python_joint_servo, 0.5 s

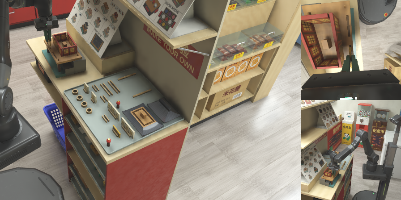R joints -43 42 74 0 64 148, 511 327 136, 0 0 -100, -97 26 0, 5. Torso joints 487. Base. Camera -240 -1009 1179, 57 44 -69, 70 -70 12
arm.servo_j([-0.746, 0.726, 1.296, -0.003, 1.114, 2.579])
arm.gripper.move(0.005)
torso.move(0.487)
base.move(0.000, 0.000, 0.000)

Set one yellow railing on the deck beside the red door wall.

arm.servo_j([-0.745, 0.729, 1.302, -0.003, 1.108, 2.578])
arm.gripper.move(0.000)
